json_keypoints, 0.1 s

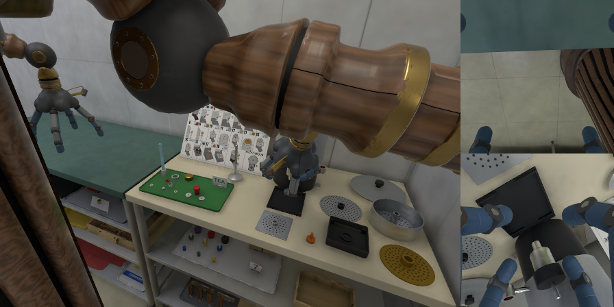R 501 -337 141, 43 16 -89, 84 30 46, 85, tips 0 -52 179, 52 0 179, 8 53 179, -52 0 178. L 355 475 188, 1 0 -100, 68 -74 0, 195, tips 0 110 179, 110 0 179, 0 -110 179, -110 0 179. Base. Camera -148 -403 548, 82 34 -46, 39 -92 2
{"right": {"points": [449.5, -355.8, 247.8, 457.1, -352.6, 117.0, 544.9, -321.0, 165.1], "thumb": [0.0, -51.9, 178.7], "index": [51.7, 0.2, 178.7], "middle": [8.2, 52.8, 179.1], "ring": [-51.8, -0.3, 178.4]}, "left": {"points": [354.3, 474.4, 308.0, 428.1, 395.6, 188.2, 282.3, 554.1, 187.8], "thumb": [0.0, 109.8, 178.8], "index": [109.8, 0.0, 178.8], "middle": [0.0, -109.8, 178.8], "ring": [-109.8, 0.0, 178.8]}, "base": [0.0, 0.0, 0.000]}

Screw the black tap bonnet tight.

{"right": {"points": [466.8, -357.6, 248.3, 474.1, -354.8, 117.6, 561.9, -322.7, 165.4], "thumb": [0.0, -52.1, 178.6], "index": [51.7, 0.2, 178.6], "middle": [1.2, 52.5, 179.0], "ring": [-51.8, -0.4, 178.3]}, "left": {"points": [353.9, 474.2, 308.3, 427.8, 395.3, 188.6, 282.0, 553.9, 188.0]}, "base": [0.3, 0.1, -0.001]}
